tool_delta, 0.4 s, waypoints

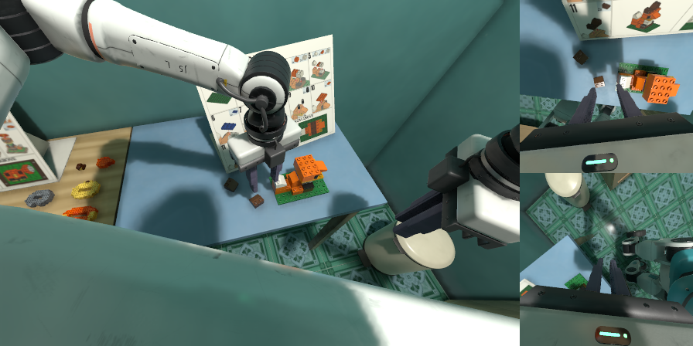R 263 341 110, 0 100 0, -50 0 -87, 17. L 11 407 240, 1 100 1, 87 -1 50, 49. Head 12 57. Camera 509, 0 84 54, 100 0 0

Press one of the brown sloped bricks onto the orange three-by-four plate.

R500500500500500500500 L502478554501500488500
